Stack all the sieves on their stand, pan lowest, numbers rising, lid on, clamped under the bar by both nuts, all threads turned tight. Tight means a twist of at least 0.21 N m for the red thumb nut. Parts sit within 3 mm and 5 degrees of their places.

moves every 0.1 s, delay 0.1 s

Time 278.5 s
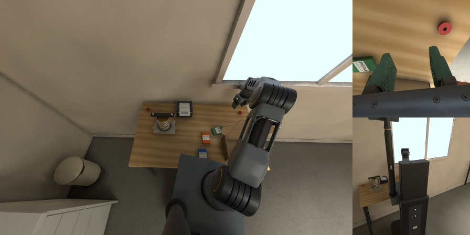C557 R613669382500600500591500541052e579576317 E513558

R537534508500486500500
R530535507501489500500
R518531505501494499500
R509524502501497499500
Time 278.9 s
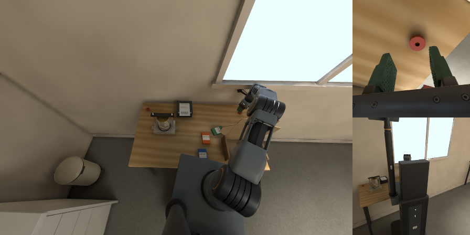C557 R626683384500600500583501555052e587595320 E513558

R502512501
R500504501
hold
hold
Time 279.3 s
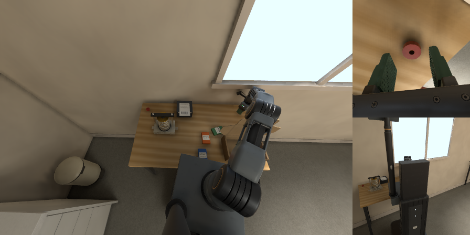C557 R627686385500600500583500556052e587598320 E513558

R501506501
R501512501500500500488
R500515501
R500513500
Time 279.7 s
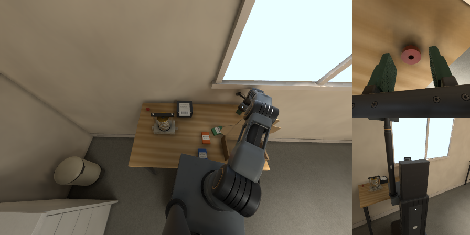C557 R627691385500600500583500556052e587602320 E513558

R500508500
hold
R500500500
hold
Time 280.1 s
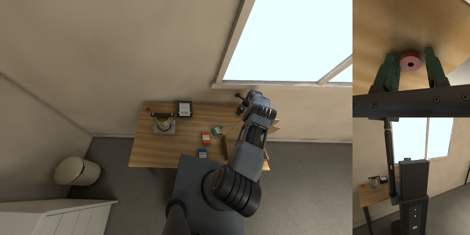C557 R627693385500600500583500556040e588604320 E513558

hold
hold
R500500500500500500480
hold
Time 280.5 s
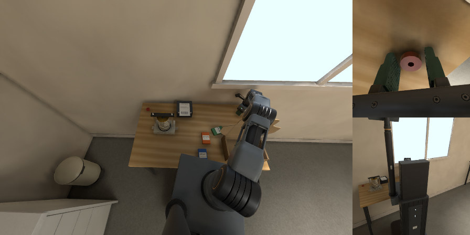C557 R627693385500600500583500556040e588604320 E513558

hold
hold
hold
hold
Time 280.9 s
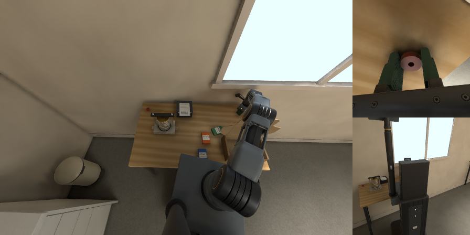C557 R627693385500600500583500556029e588604320 E513558

hold
hold
hold
hold
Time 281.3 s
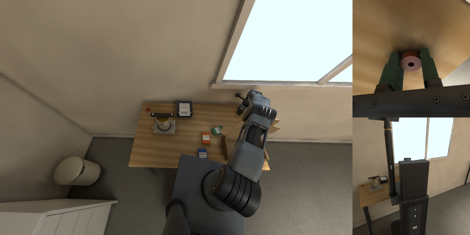C557 R627693385500600500583500556029e588604320 E513558

R499489500
R497477499
R488466497500494500500
R478461494499488500500
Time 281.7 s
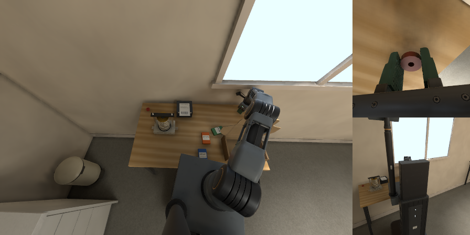C557 R624684385500600501581500559029e586594320 E513558

R469460492499484500500
R463463490500481500500
R459467490500478501500
R456470489499475501500
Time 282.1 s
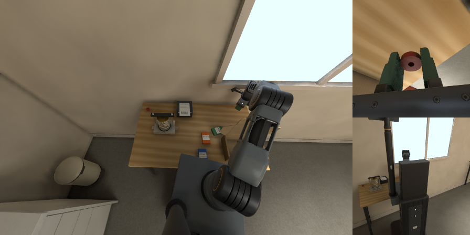C557 R609668381500600501561499579029e577573316 E513558

R455473488499473500500
R454475488500472500500
R453476488500471501500
R452477488499470501500
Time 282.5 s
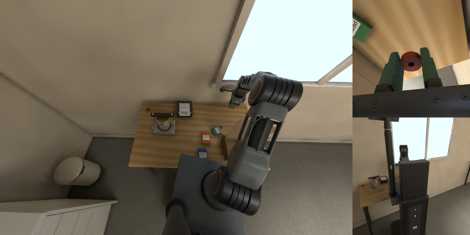C557 R589656376500600501523499597029e566558309 E513558

R452479488499468500500
R452480488500468500500
R451481488500468501500
R451482487499467501500
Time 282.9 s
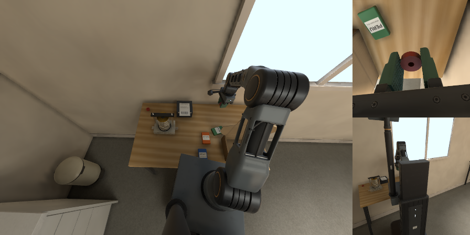C557 R566647370500600500470500595029e556549302 E513558

R450483487499467500500
R450484488500468500500
R450485488500468501500
R450486488500469501500
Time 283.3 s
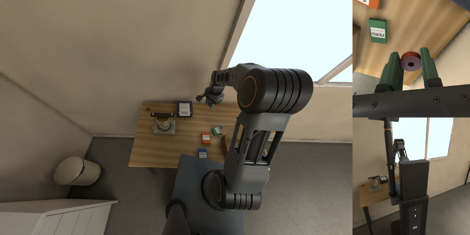C557 R546640365501600500433500574029e547543294 E513558

R450487488500470501500
R449488487499471500500
R449490487499473500500
R449492487500475501500
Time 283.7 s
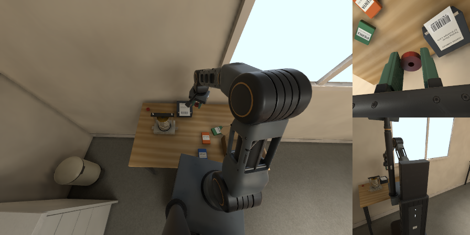C557 R524635359501600500408501538029e539540289 E513558

R449494487500477501500
R449496488500478501500
R450502489500481500500
R455508489500485500500
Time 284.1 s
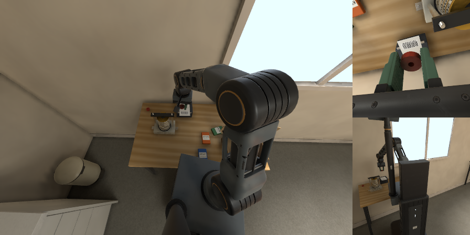C557 R502634353501600500400501506029e532540287 E513558

R469513492499491501500
R483515496
R494511499
hold
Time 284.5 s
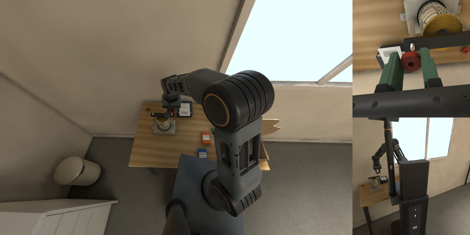C557 R493639351500600500400500498029e527543289 E513558

R500500500
hold
hold
R501502501
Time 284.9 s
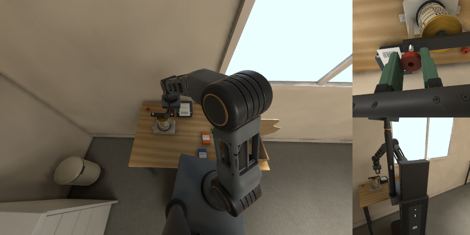C557 R493639351500600500400500498029e527543289 E513558

R501504501
R500506501
R500506500
R500505500500503500500
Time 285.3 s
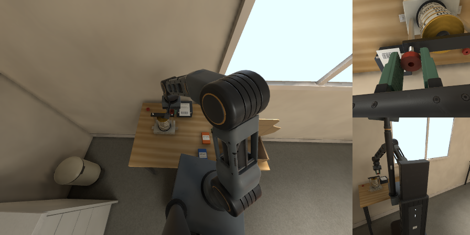C557 R493642351500600500400500498029e527544290 E513558

R500505500501508500500
R500505500501514500500
R500505500500517500500
R500504500499519500500
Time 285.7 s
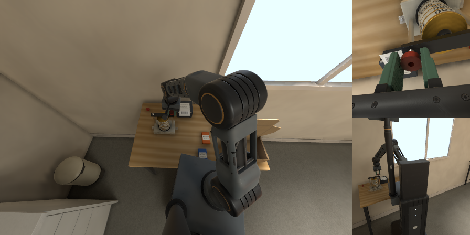C557 R493644351500600500401500517029e526544291 E513558

R501504500500519500500
R501503500500519499500
R500503500500519500500
R500503500500519500500
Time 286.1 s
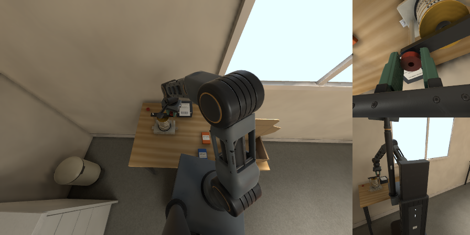C557 R493645351500600500410500545029e526545292 E513558

R500502500500517500500
R501501500500510500500
R501501500500504500500
hold
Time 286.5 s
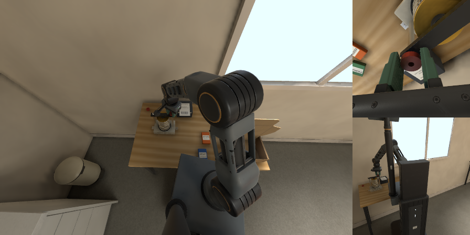C557 R493646351500600500419500559029e526545292 E513558

hold
R500501500500512500500
R501500500500527499500
R501500500500540499500
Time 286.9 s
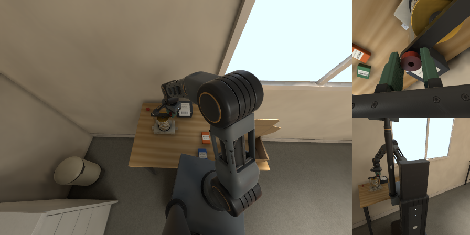C557 R493646351500600500433500574029e526545292 E513558

R501500500500548500500
R501500500500551500500
R500500500500552499500
R500500500500552499500
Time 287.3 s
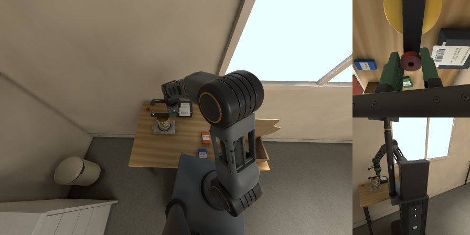C557 R493646351500600500501500600029e526545292 E513558

R500500500500552500500
R500500500500553500500
R501500501500553500500
R501500501500552500500
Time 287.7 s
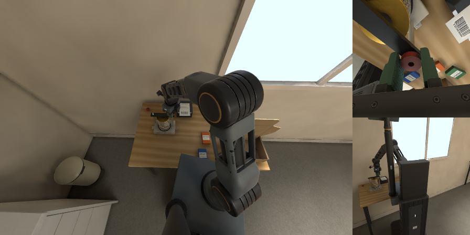C557 R493646351500600500572500570029e526545292 E513558

R501500501500552499500
R500500501500553499500
R500500501500553500500
R501500501500552500500
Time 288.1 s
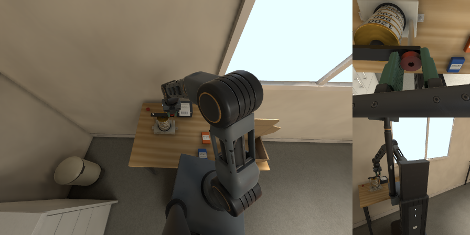C557 R493646351500600500600500498029e526545292 E513558

R501500501500552499500
R501500501500552499500
R501500501500552499500
R501500501500553499500
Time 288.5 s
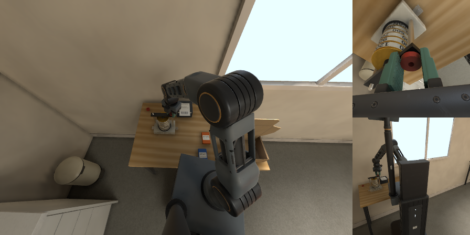C557 R493646351499600500562500421029e526545292 E513558

R501500501500553499500
R501500501500552499500
R501500501500552499500
R501500501500552499500
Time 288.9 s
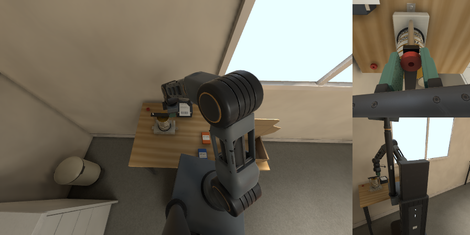C557 R493646351500600500498500400029e526545292 E513558

R501500500500551499500
R501500500500544499500
R501500500500534500510
R501500500500519500509
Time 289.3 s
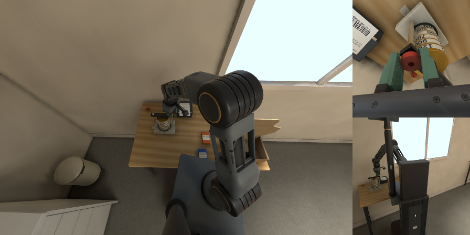C557 R493646351500600500437500422029e526545292 E513558

hold
hold
hold
hold
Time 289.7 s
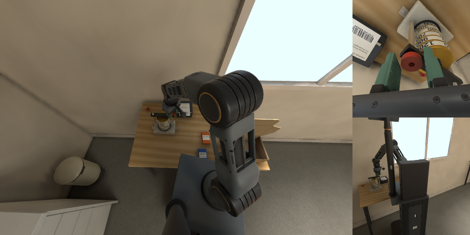C557 R493646351500600500433500426038e526545292 E513558

R500500500500498500500
R500500500500487500500
R500500500500473500500
R500500500500459500500
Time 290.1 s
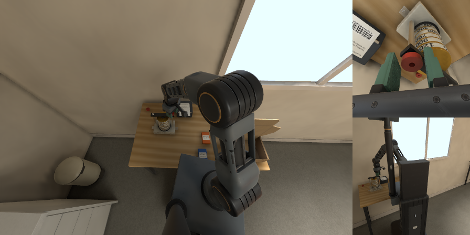C557 R493646351500600500450500414038e526545292 E513558

R500500500500450500500
R500500500500447500500
R500500500500446500500
R500500500500445500500
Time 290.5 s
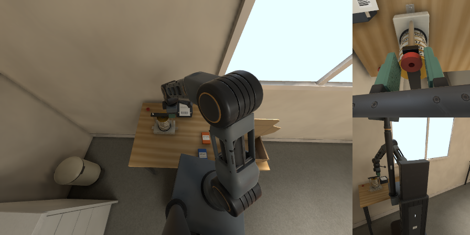C557 R493646351500600500525500403038e526545292 E513558

R500500500499445500500
R500500500499446500500
R501500500500446501500
R501499500500446501500
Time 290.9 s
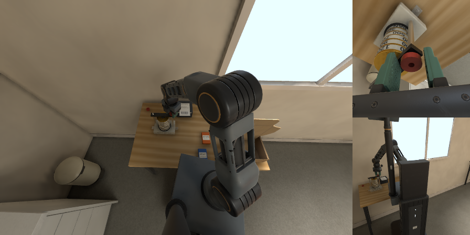C557 R493646351500600500588500452038e526545292 E513558

R500499500500446500500
R500500500500446500500
R500500500500446500500
R500500500500446500500
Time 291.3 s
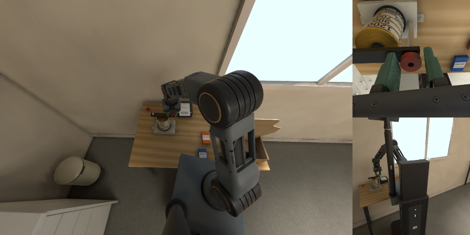C557 R493646351500600500591500541038e526545292 E513558

R500500500500445500500
R500500500499445500500
R500500500499446500500
R500500500500446501500
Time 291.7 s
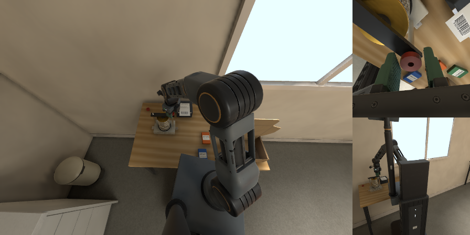C557 R493646351500600500542500591038e526545292 E513558

R500500500500446501500
R501500500500446500500
R500500500500445500500
R500500500500445500500
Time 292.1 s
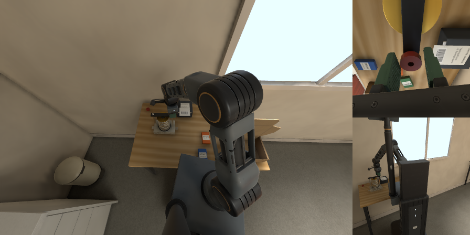C557 R493646351500600500462500592038e526545292 E513558

R500500500500447500500
R500500500500455501500
R500500500500466501500
R500500500500481500500
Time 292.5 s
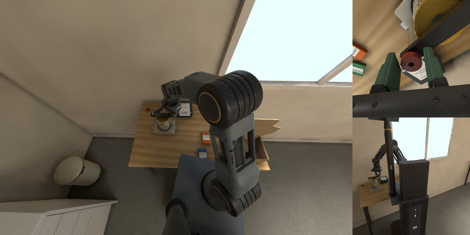C557 R493646351500600500413500549038e526545292 E513558

R500500500500493500500
hold
R501499500500500500476
hold
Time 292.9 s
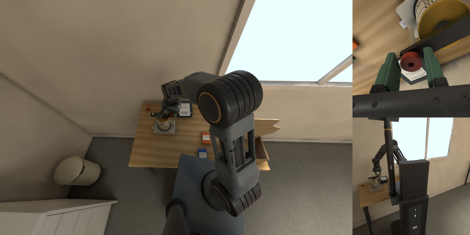C557 R493646351500600500410500543038e526545292 E513558

R500500500
hold
hold
hold
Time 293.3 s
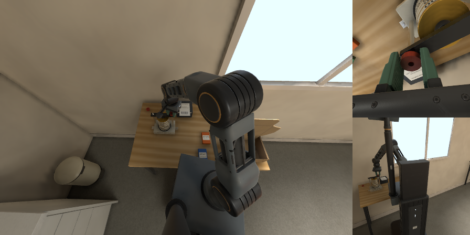C557 R493646351500600500410500543028e526545292 E513558

hold
hold
R501500500500514500500
R501500500500529500500
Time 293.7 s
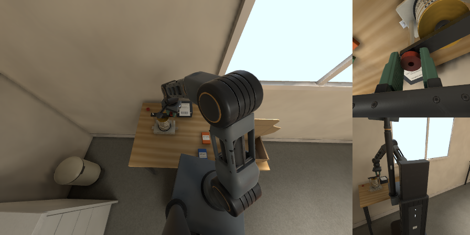C557 R493646351500600500417500556028e526545292 E513558

R501500500500542500500
R501500500500550499500
R500500500500553499500
R500500500500554499500
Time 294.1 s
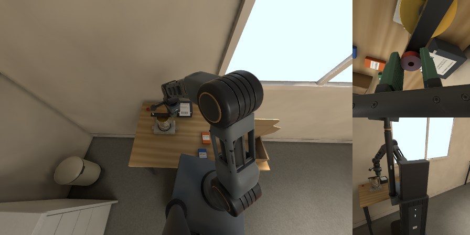C557 R493646351500600500467500594028e526545292 E513558

R500500500500554500500
R500500500500554500500
R500500500500555500500
R500500500500555499500
